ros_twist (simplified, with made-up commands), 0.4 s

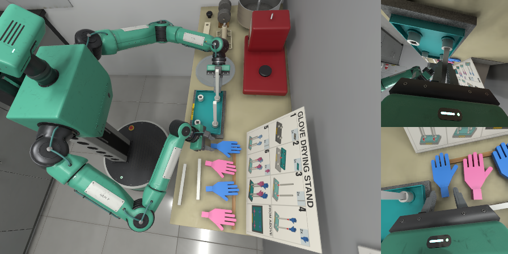R 627 -108 850, 59 -2 -81, -4 -100 0, 44. L 652 158 902, -4 -80 -60, 100 -5 0, 12. Base. Camera 662 -399 1739, -15 39 -91, 99 7 -13

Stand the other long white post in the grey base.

right_twist: {linear: {x: 0.000, y: 0.000, z: 0.000}, angular: {x: 0.00, y: 0.00, z: 0.00}}
right_gripper: {position: 0.044}
left_twist: {linear: {x: 0.000, y: 0.000, z: -0.024}, angular: {x: 0.00, y: 0.00, z: 0.00}}
left_gripper: {position: 0.000}
cmd_vel: {linear: {x: 0.000, y: 0.000}, angular: {z: 0.000}}
